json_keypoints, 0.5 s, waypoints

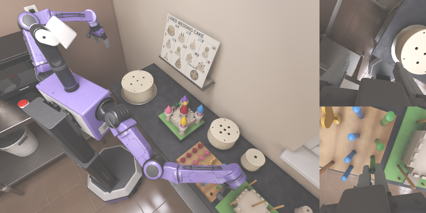R 145 -802 117, 8 0 -100, 11 -99 1, 12. L 522 300 354, 14 0 -99, 1 -100 0, 94. Base. Camera -213 -673 1073, 51 34 -79, 54 -84 -2
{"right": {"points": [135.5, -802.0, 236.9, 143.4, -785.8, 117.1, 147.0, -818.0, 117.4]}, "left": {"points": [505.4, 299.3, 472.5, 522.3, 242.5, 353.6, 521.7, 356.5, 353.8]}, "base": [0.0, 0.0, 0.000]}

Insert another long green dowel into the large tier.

{"right": {"points": [137.1, -800.0, 270.3, 145.5, -789.7, 150.6, 147.8, -810.0, 150.8]}, "left": {"points": [506.8, 298.3, 472.4, 521.9, 242.1, 353.0, 522.2, 356.1, 353.8]}}
